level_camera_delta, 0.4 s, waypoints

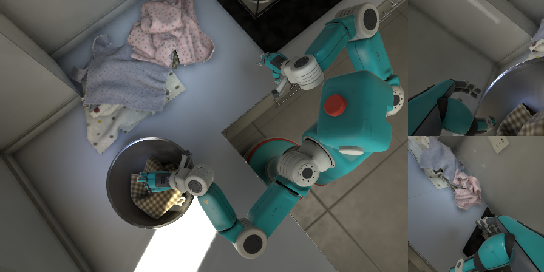R 170 824 327, 0 100 0, -63 0 78, 63, tips 10 -8 81, 14 69 82, 3 70 83, -8 70 80, -19 69 68. L -155 861 44, -47 88 -1, 88 47 1, 36, tips 10 -8 82, 16 -54 83, 4 -54 83, -6 -27 44, -14 -26 39. Camera 1038, -1 98 18, 100 1 0

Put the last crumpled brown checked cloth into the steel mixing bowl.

R500500500500500500500 L514479571499528505464t502478492i499514498m500513497r500500499l500500498
